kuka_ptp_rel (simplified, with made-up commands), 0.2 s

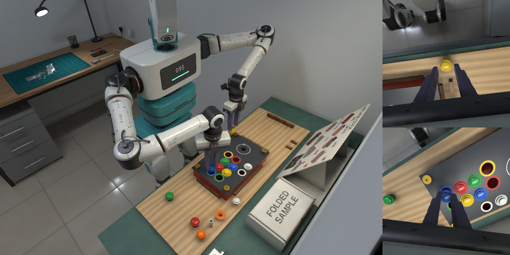R joints 76 32 -78 107 -100 98 -69, 421 -109 916, 0 0 -100, 61 79 0, 23. L joints 104 48 -121 133 -97 69 -97, 316 186 875, 0 0 -100, 1 100 0, 39. Torso joints 376. Base. Camera 813 -588 1681, -54 51 -67, 72 70 -4

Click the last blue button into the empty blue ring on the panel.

R: GRIP(0.5)
L: PTP_REL {A1 -1.45, A2 -0.39, A3 -0.69, A4 -0.55, A5 -1.82, A6 -0.82, A7 0.43}
